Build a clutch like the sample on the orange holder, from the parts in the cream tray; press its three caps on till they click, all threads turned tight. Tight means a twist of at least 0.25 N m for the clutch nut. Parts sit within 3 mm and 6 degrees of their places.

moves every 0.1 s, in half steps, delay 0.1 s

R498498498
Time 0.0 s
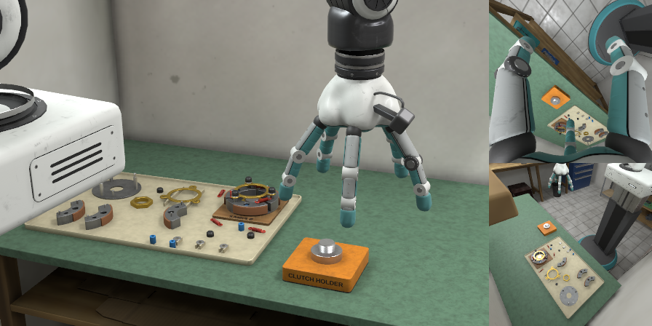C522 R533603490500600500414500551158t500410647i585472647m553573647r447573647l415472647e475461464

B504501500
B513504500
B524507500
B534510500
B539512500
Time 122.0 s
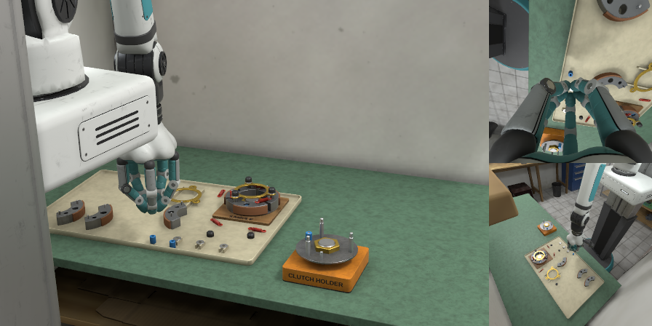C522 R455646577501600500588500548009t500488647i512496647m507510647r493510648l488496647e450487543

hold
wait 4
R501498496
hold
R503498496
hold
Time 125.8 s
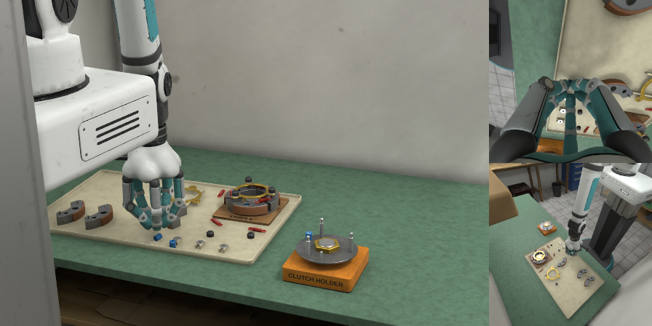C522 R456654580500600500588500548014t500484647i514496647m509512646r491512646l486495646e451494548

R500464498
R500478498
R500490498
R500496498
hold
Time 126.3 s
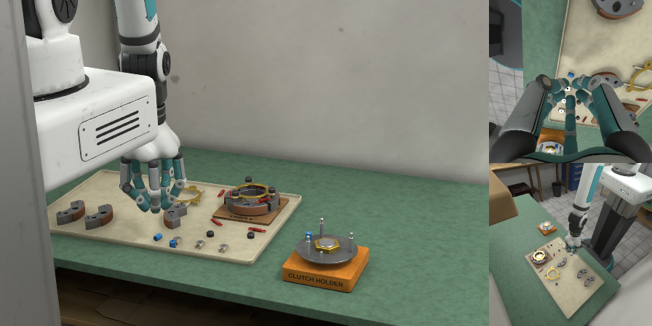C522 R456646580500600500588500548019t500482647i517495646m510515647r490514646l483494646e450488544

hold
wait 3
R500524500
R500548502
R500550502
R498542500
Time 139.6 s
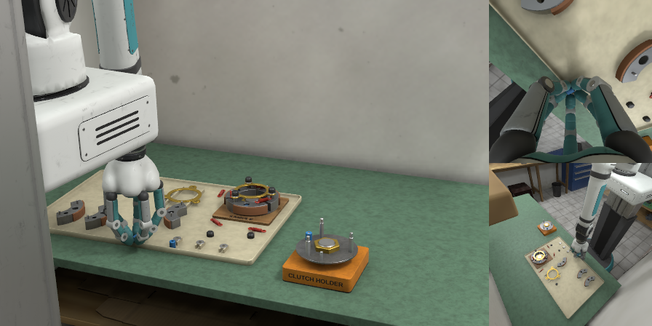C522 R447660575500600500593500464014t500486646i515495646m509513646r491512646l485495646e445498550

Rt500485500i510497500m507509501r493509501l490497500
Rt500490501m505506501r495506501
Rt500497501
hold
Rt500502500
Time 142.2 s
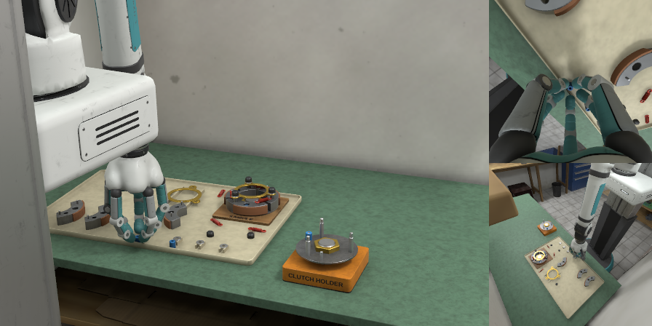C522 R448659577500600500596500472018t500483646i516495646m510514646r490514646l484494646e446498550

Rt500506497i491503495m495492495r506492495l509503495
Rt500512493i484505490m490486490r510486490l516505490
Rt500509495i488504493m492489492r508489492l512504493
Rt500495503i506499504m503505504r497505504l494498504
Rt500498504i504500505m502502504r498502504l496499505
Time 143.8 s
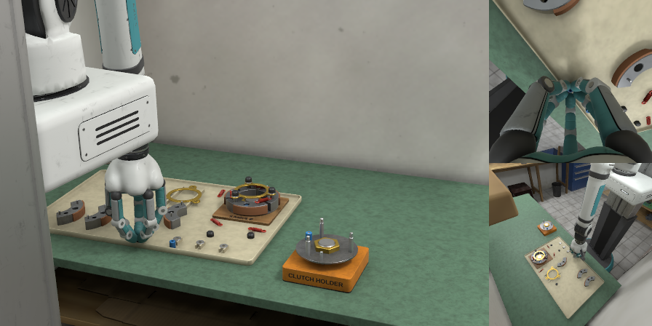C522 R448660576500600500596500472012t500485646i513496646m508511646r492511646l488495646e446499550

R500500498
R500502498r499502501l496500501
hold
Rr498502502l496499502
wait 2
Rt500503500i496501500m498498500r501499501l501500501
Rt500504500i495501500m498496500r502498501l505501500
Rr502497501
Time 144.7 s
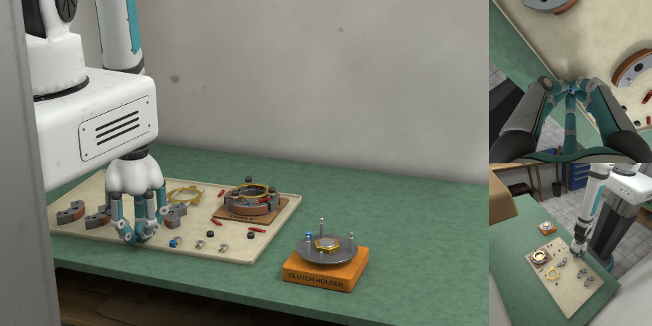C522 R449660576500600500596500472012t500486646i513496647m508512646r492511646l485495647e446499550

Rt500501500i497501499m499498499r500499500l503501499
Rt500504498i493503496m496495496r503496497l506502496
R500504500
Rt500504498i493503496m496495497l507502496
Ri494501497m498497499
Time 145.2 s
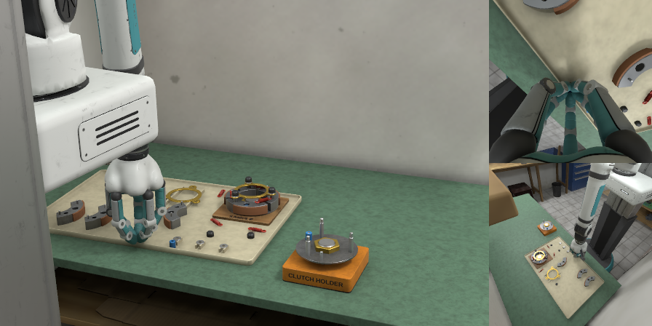C522 R448660576500600500596500472005t500489646i510497646m506508645r494509645l487496646e446499551

Rm498498499
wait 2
R500500500
R500496500
R500492500
R502488498i496501498m497497498r504496498l508502496
R502484498i497502498m498498499r503497499l504501498
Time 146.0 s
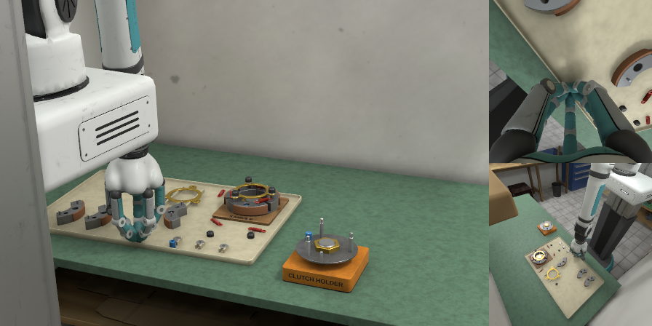C522 R448659577500600500596500472004t500490645i508497646m506508645r493508645l490497645e446498550

R501482496i496502497m497497498r503497498l504501498
R499488496t500499501i501500501m500501501r500501501l499500501
R500494498i499501499m499499499r501499499l501500499
Rt500504498i494502497m496495497r503495497l505502497
Rt500502500i499501500m499499500r501499500l501501500
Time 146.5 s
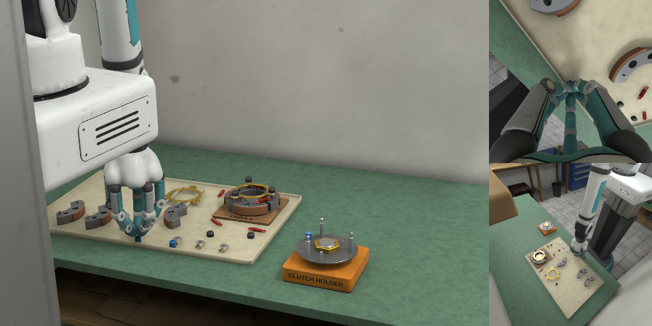C522 R448657576500600500596500472007t500488647i510496647m507509646r493509646l489496646e446496549

Rt500498500i502500500m501501500r499501500l498500500
Rt500498500
Rt500498500i501500500m501501500r499501500l499500500
Rt500498500i501500500m501501500r499501500l499500500
Rt500498500i501500500m501501500r499501500l499500500
Rt500498500i501500500m501501500r499501500l499500500
Rt500498500m501501500r499501500
Rt500498500i501499500m501501500r499501500l499499500
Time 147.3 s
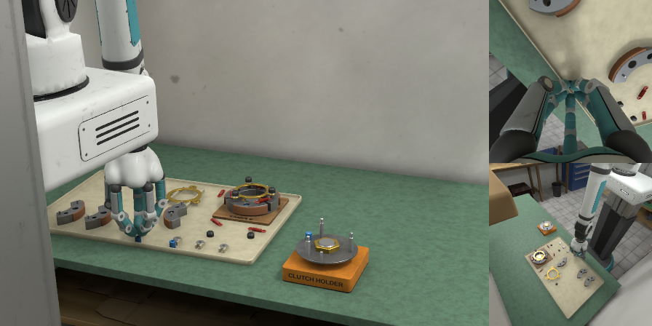C522 R449657576500600500596500472014t500484647i513496647m509512647r491511646l486496646e446496549

Rt500498500i501499500m501501500r499501500l499499500
Rm501501500r499501500l499499500
Ri502500500m501501500r499501500l499500500
Rm501501500r499501500l498500500
Rm501501500r499501500
R500498498500498500500i506498500m503505500r499502500l494498500
R500498500500488500500m503505500
R500498500500476500500i506498500m503505500l494498500
R502498500500470500500i506498500m502504500l494498500
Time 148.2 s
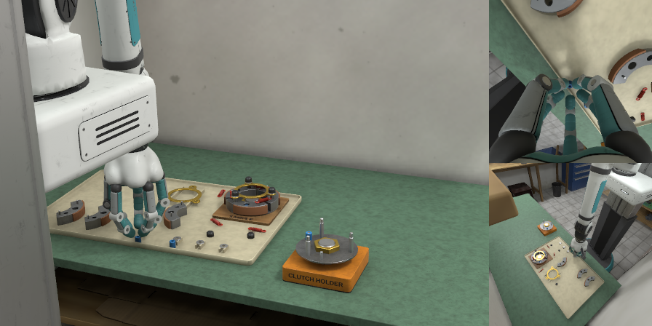C522 R448657577500600500597500476021t500482647i518494647m512516646r490514646l481494646e446496549

R502498500500472500500i506498499l494498500
R500498498500482500500i506498499l493498500
Ri506498500
Ri507497501
Ri507498501
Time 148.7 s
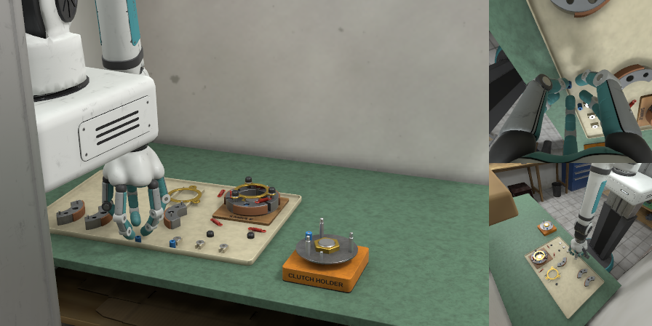C522 R449657577500600500600500495024t500482647i526492646m514520646r489514646l473491646e446496549

R502500498i503499500
R500508498i503499500
R500514498
R500516498
R500514498
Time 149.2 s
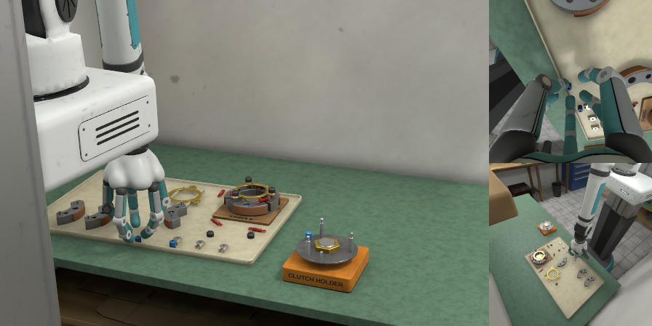C522 R449658577500600500600500495024t500482647i532489647m514520647r489514646l471491646e446498550

R500508498
R500502498
hold
hold
Rt500504500r501498500
hold
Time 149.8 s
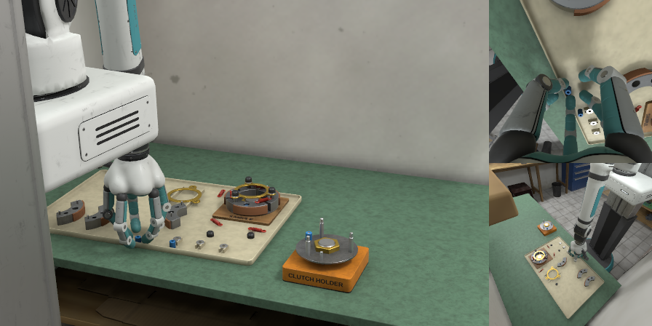C522 R449661577500600500600500495024t500482647i533489647m514520647r490515646l471491646e446500551

hold
Rt500504500r501498500
Rr501498500
Rt500504500r502498500
hold
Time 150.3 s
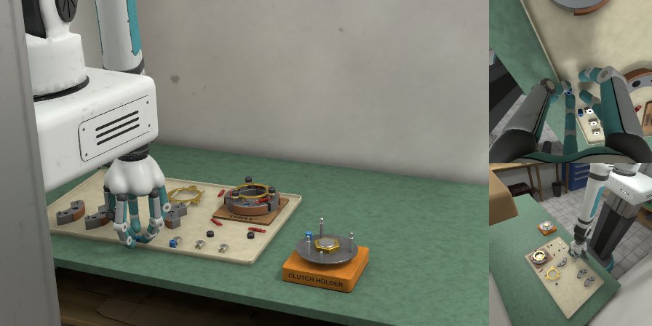C522 R449661577500600500600500495018t500488647i533489647m514520647r491512647l471491646e446500551

Rt500503499r502498500
Rt500503499
R500500498t500504498r501497500
Rr500497500
hold
Rt500502498
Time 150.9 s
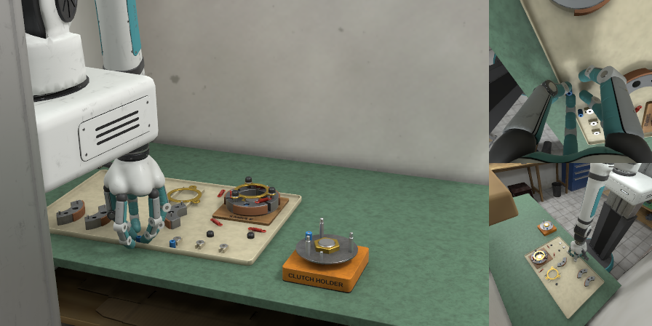C522 R449661577500600500600500495016t500490647i533489647m514520647r492512648l471491646e446500551

R500496498
R500492498
R502490500
R503488505
R507490514
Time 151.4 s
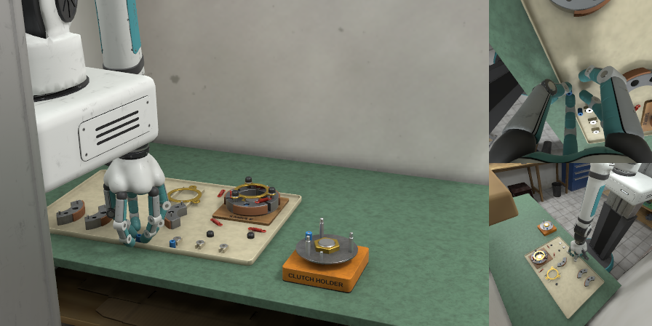C522 R449660577500600500600500495017t500490646i533489647m514520647r491512649l471491646e446499550

R508496520
R509502518
R507504516
R505502507
hold
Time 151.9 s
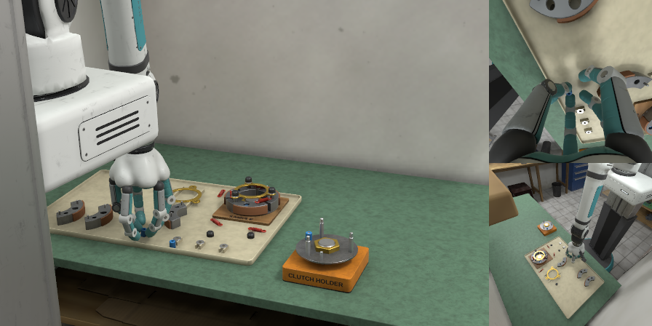C522 R450660582500600500600500495017t500490646i533489647m514520647r491512649l471491646e447500551

hold
hold
R500502498
R500504498
R500504498
R500502498
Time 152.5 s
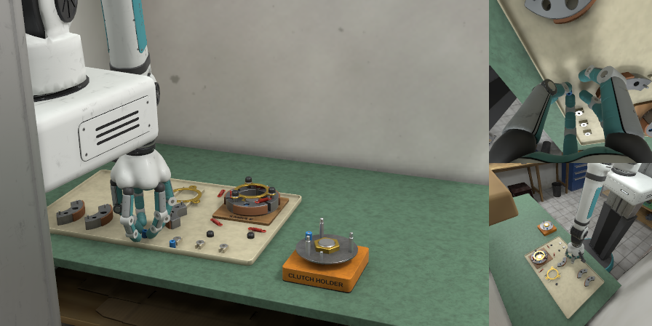C522 R451661583500600500600500495017t500490646i533489647m514520647r491512649l471491646e447501551

hold
hold
Rt500500501r501498499
Rt500499500r500499500
R501500494t500501500i499500500m499499500
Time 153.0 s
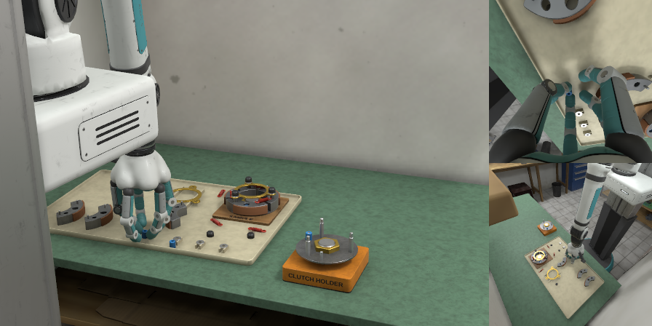C522 R451661583500600500600500495017t500490647i533489647m514520647r491512649l471491646e447501551

R502498490i498501500m499498500
R502498490i497501500m498498500
Ri497501500m498498500r501499499
Rt500501499i497501500m498498500l498500501
Ri497501500m498497500
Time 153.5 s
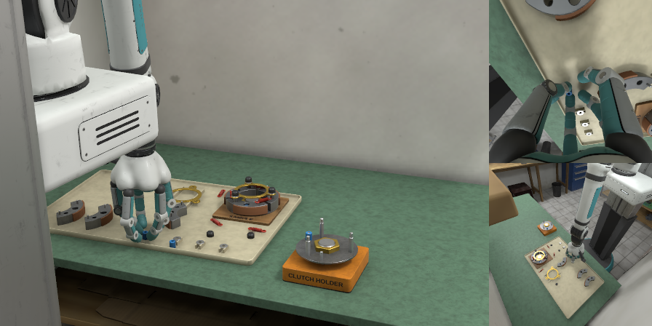C522 R451661582500600500600500495016t500490647i530490647m512518647r490513649l474491645e447501551

Ri497501500l497500501
Rt500501499i497501500m499498500
Rl496500502
Rt500500499l495499502
Ri498501500l494499502
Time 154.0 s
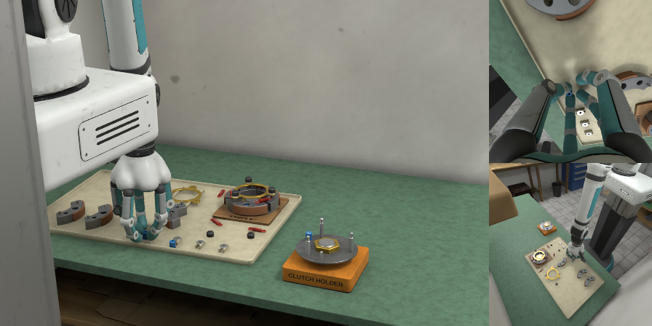C522 R451661582500600500600500495013t500490646i526491647m510515647r490513649l474491645e447501551

R501500496
Ri497501500l493499502
Ri497501500
Ri497501500r500499499l492499502
Ri497501500
Ri497501500l491499502
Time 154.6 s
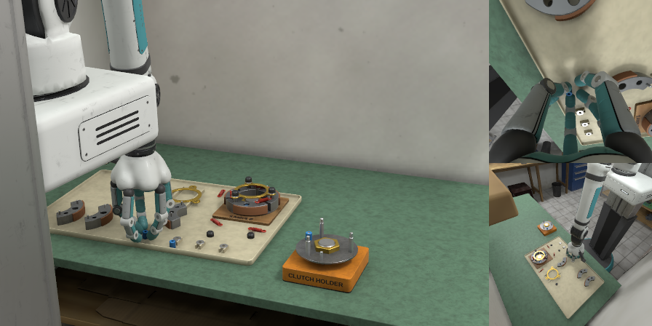C522 R451661582500600500600500495013t500490645i523493647m510515647r491513649l473491645e447501551

Ri497501500
Rt500501501i497501500
Rt500497501i501499500m502503500r498502500l488498503
Rt500496501i502499500m503504500r497503500l486497503
R501500494t500495500r497503500
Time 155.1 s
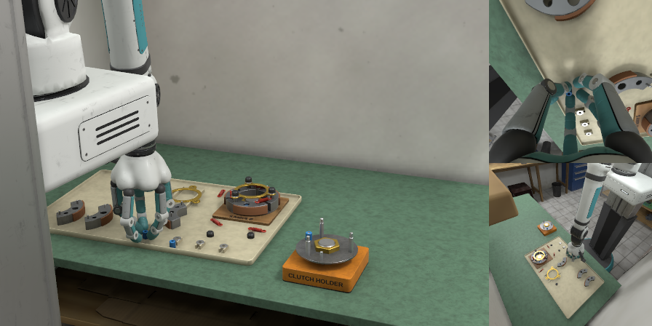C522 R451661582500600500600500495014t500489646i519494647m511515647r490513648l471491645e447501551

Rt500498500r499502501l486496503
Ri501500500
Rl487496503
Rl487496503
Rl486496503
hold
hold
hold
Rl486495504
hold
hold
hold
Rl486495504
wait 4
Rl486494504
hold
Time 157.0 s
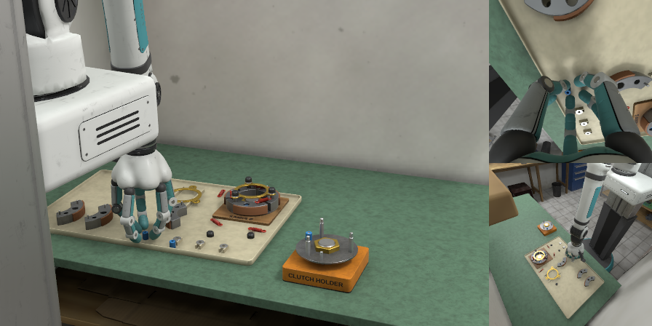C522 R451660582500600500600500495022t500486646i522493647m513519647r488516649l467490646e448500551

hold
Rl485494505
hold
hold
Rl485494504
hold
hold
Rl484494503
hold
Rl484493503
hold
hold
hold
hold
hold
hold
Rl484493503
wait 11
Rl484492504
hold
hold
hold
hold
R499496494
R499488494
R499476494r500500499l490496502
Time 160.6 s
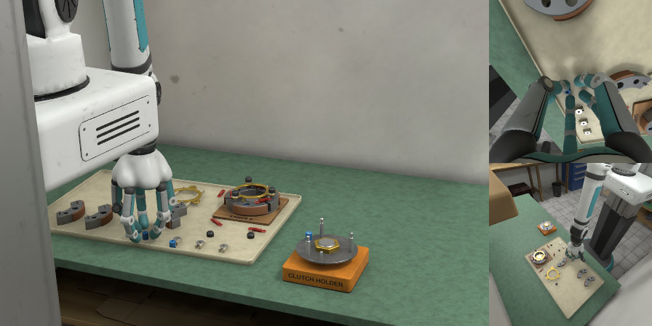C522 R451660582500600500600500495022t500486646i522493647m513519647r488516649l463487647e448500551

R500464498t500495500r499501498l509504498
R500474498t500492500r498503498l514506497
Rl513506497
R500498498l508504499
Rl505502500
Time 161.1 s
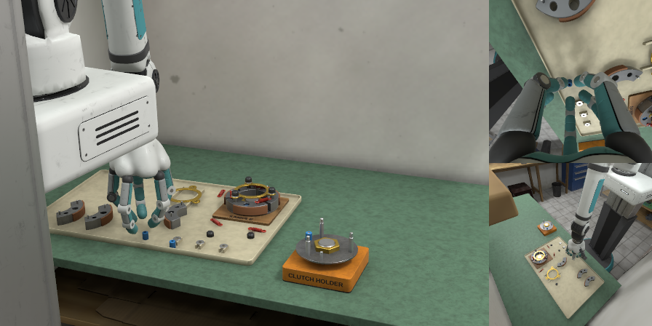C522 R451654582500600500600500495028t500479646i522493647m513519647r487518647l465488647e447495549

Rt500502501i497501500m499497500r502498500l506502501
Rl506502501
Rt500502500m499498500l506502501
Rl507502500
Rl508503499
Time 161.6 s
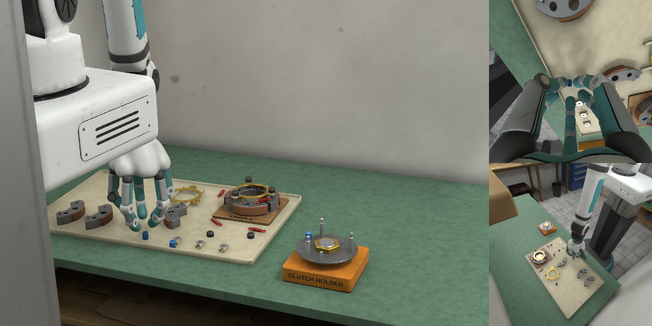C522 R451654582500600500600500495025t500480647i520494647m512517647r488517647l473491648e447495549

hold
hold
hold
hold
hold
R501508494500488500500i498500499m499499499r501499499l502500499
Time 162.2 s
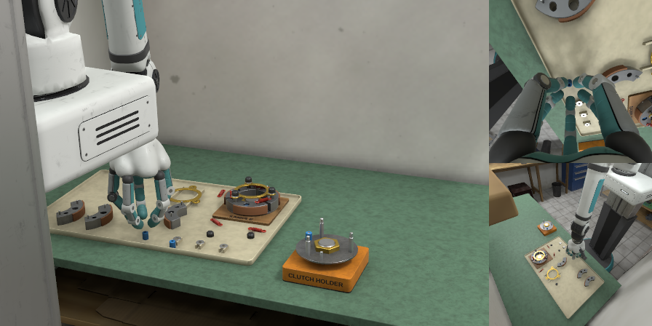C522 R451654582500600500600500495025t500480647i519494647m512517647r488516647l481494647e447495549

R500518490500476500500t500504498i494502497m496495497r504495497l507502497
R500522492502474500500t500501500i498501500m499499500r501498500l502501500
R501520496502476500500t500502499i498501499m499498499r502498499l503501499
R500516498500484500500t500505498i493502496m496494497r504494496l507502496
R500512498t500500501i501500501m500501501r500501501l499500501
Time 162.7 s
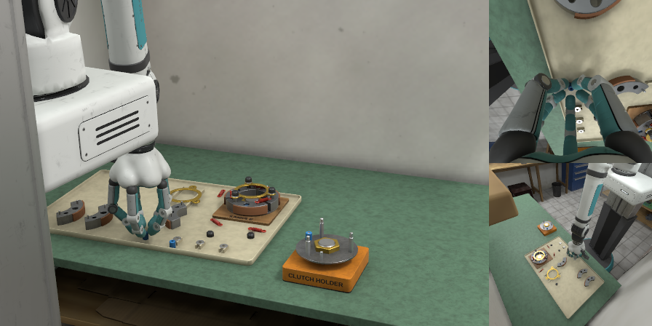C522 R451659581500600500599500513019t500482646i516495646m511514646r490514646l484495646e447499550

Rt500501500i499500500m499499500r501499500l502500500
Rt500503499i495502498m497497498r503496498l504502498
Rt500499501i503499501m501502501r498502501l497499501
hold
Ri506498503m503504503r496505503
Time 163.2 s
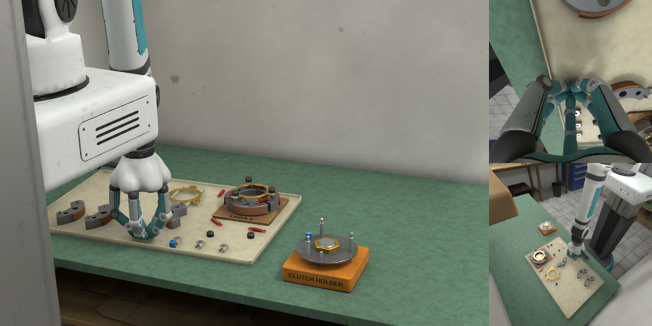C522 R451661581500600500599500516011t500485645i512496644m508511644r493511644l488496644e447501551

Rt500501500i501500501m501501501r499501501l500500501
Rt500505500i497501501m498497501r502497501l504501501
Ri495501500r503496500
Rt500505500i495501500m497496500r503496500l505502500
Rt500501500i498501499m499498499r501498499l502501499
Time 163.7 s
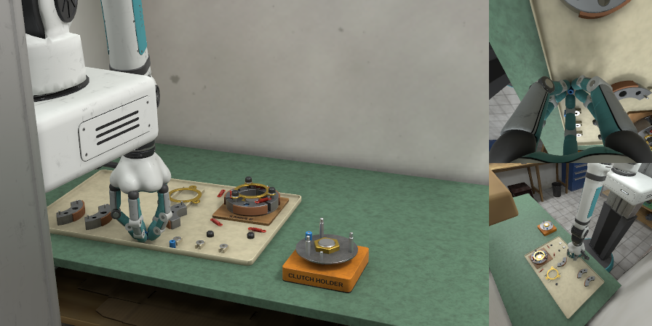C522 R451661581500600500599500516013t500487647i515495647m509513647r491512647l486495647e447501551

Rt500504498i494502497m496494497r504495497l507502497
Rt500506497i492503495m495493495r505493495l509503495
hold
Rm496494496l507503496
Rr504495497
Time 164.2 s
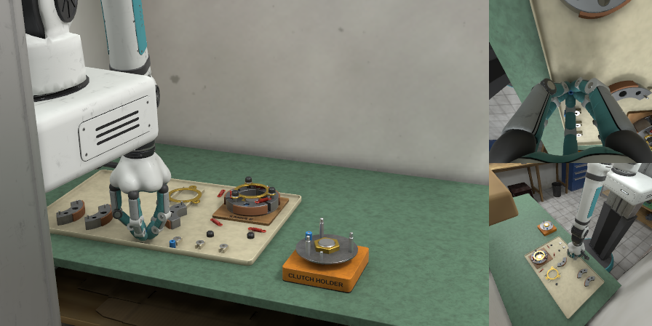C522 R451661581500600500599500516007t500489646i511496646m507510646r493509646l490497646e447501551

hold
R500496498
R502486498
R505476495500498500500
R519468487500492500500
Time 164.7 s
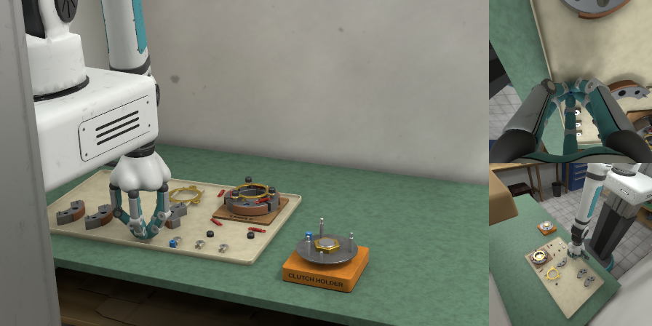C522 R451660581500600500599500516007t500489646i511496646m507510646r493509646l490497646e447500551

R534466480500486500500
R553466470500478500500
R566466464500472500500
R576468458500468500500
R580470455500466500500
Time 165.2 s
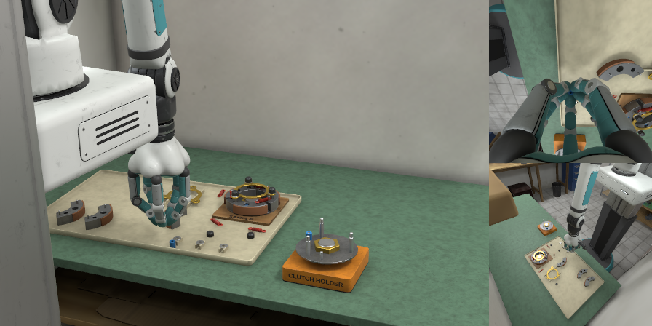C522 R462651575500600500595500532007t500489646i511496646m507510646r493509646l490497646e455491545

R583472453500466500500
R585472453500464500500
R585474453500464500500
R585476453500464500500
R583480451498464498500
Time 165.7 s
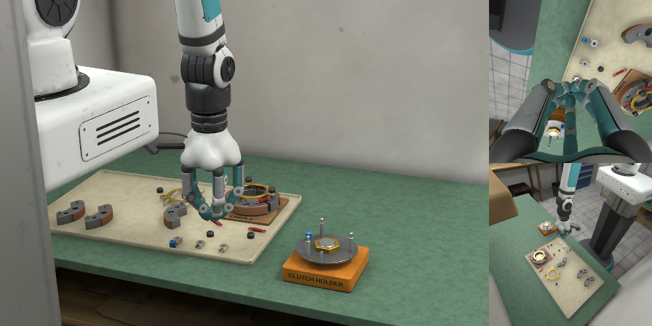C522 R485644563499600501579500561007t500489646i511496646m507510646r493509646l490497646e471484534

R585480451498464498500
R585482451500464500500
R585484451500462500500
R587488454500462498500m497494497l507502495
R584492455498464498500
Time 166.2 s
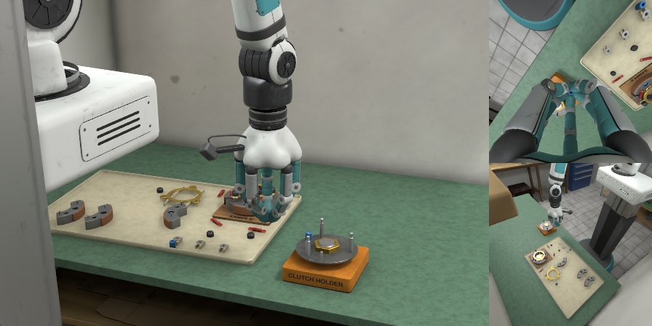C522 R509639550499600500553500585007t500489646i511496646m507510646r493509646l490497646e485481522

R576502458498468500500
R564512464500472500500
R537524477500484498500
R512532492
R500524500
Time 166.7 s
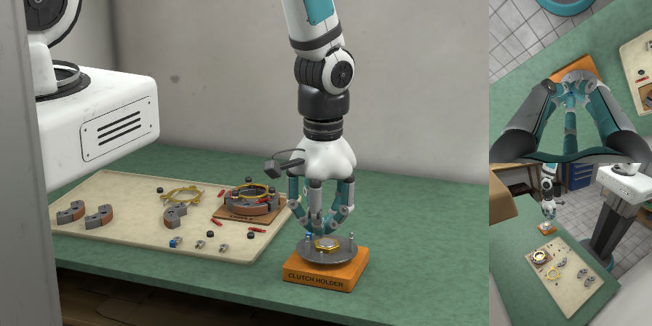C522 R527641540499600500528500596007t500490646i511496646m507510646r493509646l490497645e495485515

R498512500r503496497l506501497
R498504498
hold
hold
hold
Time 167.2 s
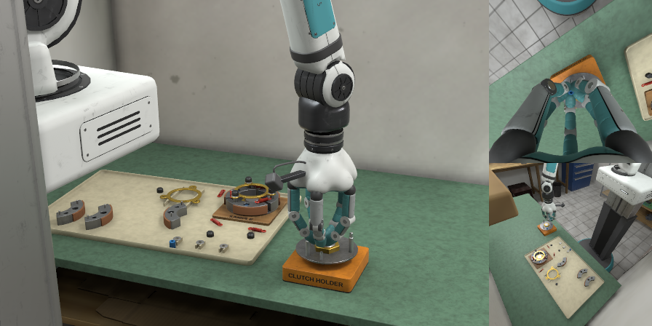C522 R527645540500600500529500596007t500490646i511496646m507510646r493510646l490496646e497488516

hold
hold
R498498500
hold
R498498500
Rt500505497i493502496r503496498l506503497
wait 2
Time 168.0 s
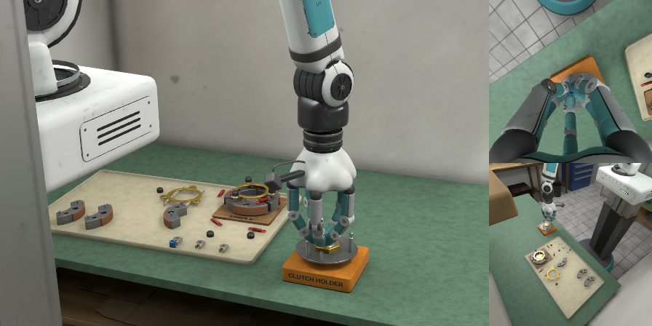C522 R527645541500600500529500596007t500490646i511497646m507510646r493510646l490497646e496488516

hold
hold
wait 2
R498508498
R499516496
R499516496
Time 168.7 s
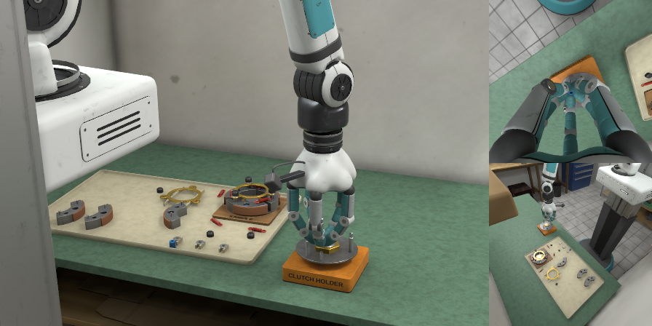C522 R527646540500600500529500596007t500490646i511497646m507510646r493510646l490497646e497489516

R500510498
R498506498
R498506498
hold
hold
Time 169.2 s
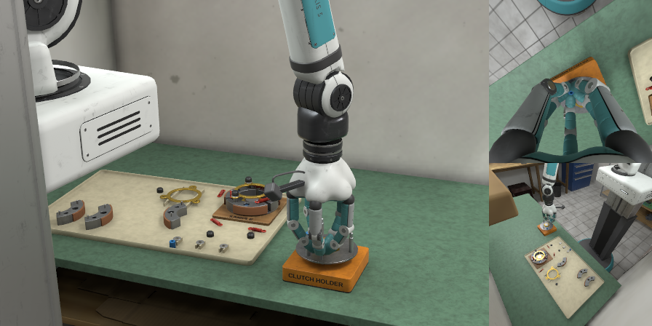C522 R527649540500600500529500596007t500490646i511497646m507510646r493510646l490497646e498491517

hold
R498500498
R498504498
R500508500
R500510500m495494496r504495497l507502496
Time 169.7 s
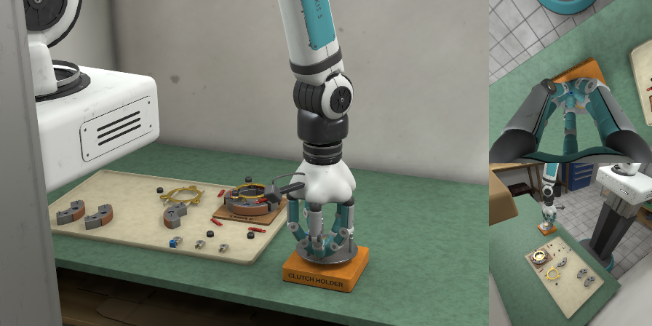C522 R527650540500600500529500596007t500490646i511497646m507510646r493510646l490497646e498492517

R498508498
hold
hold
Rt500503498i495501497m497495497r503496498l505501497
Rt500501499i498500499m499498499r501499499l502501499
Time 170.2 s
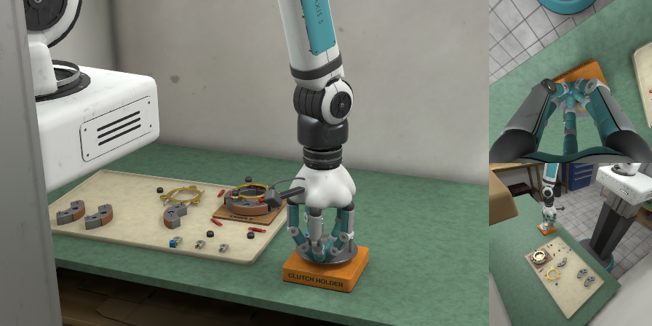C522 R527651540500600500529500596007t500490646i511497645m507511646r493510646l490497646e499493518

Rt500499500i501500500m500501500r500501500l499500500
hold
Rt500499500i501500500m501501500r499501500l499500500
Rt500499500l499500500
Rt500497500i503499500m502502500r498502500l497499500
Rt500496500m502503500r498503500l497499500
Rt500496500l496499500
